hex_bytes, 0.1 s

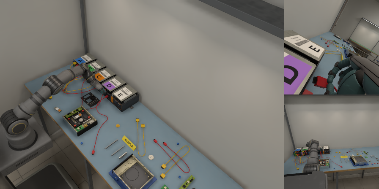R -150 1115 1068, 39 92 1, 56 -23 -79, 0, tips 12 31 90, 18 41 91, 5 37 55. Base. Camera 1203, 7 72 70, 99 -10 0

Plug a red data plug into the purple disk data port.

7DE8097FD8217FD809FEF800800800800800800800800800800800800
